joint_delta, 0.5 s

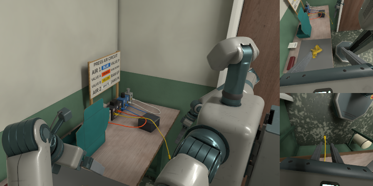R joints 38 93 -79 128 -112 34 -147, 372 -432 809, 26 28 -92, -15 96 25, 34. L joints 9 73 34 125 126 -101 153, 366 386 1186, 16 -62 -77, -97 -26 0, 128. Torso joints 729. Base. Camera -53 748 1649, 48 -78 -39, -84 -54 5

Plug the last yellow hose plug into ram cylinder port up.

R453484439475253371513500 B500500500
